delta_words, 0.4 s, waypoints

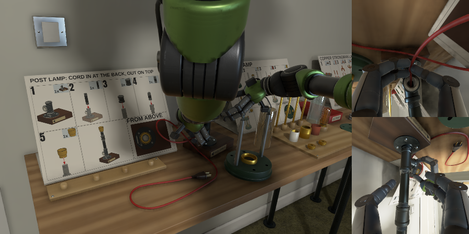R 173 292 834, -80 59 4, 4 12 -99, 60, tips 0 -39 145, 12 38 146, -12 38 147. L 83 392 812, 22 82 52, -69 -24 68, 0, tips 0 9 131, 12 -8 132, -12 -8 132. Base. Camera 451, 2 36 93, 100 -5 0

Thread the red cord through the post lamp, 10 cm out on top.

R right 0 ccw 1 open 1t500500500i500500500m500500500 L left 10 down 7 near 13 tipnear 2 ccw 4 tipleft 3 open 12t500509499i500491499m500491499 B500500500
